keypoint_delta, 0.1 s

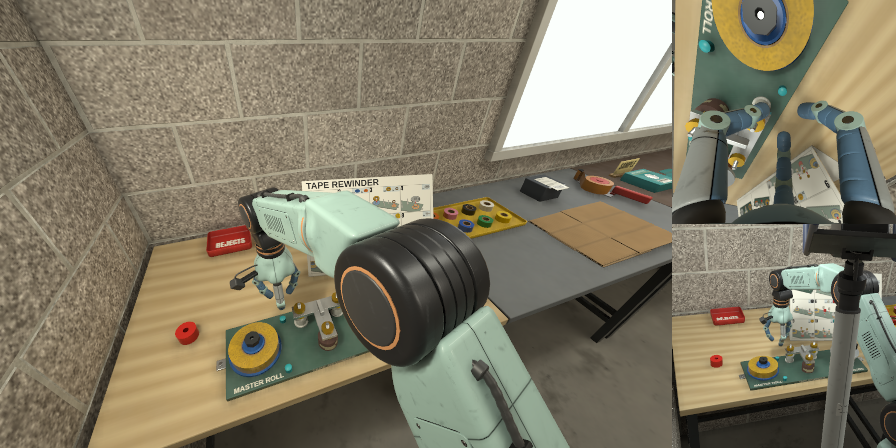R -138 524 425, 0 100 0, -29 0 96, 38, tips 0 -27 146, 23 13 146, -24 13 147. Base. Camera 619, 0 58 81, 100 0 0

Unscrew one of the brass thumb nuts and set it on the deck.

R505479499482500493522500507t500500500i500501500m500500499 B500500500
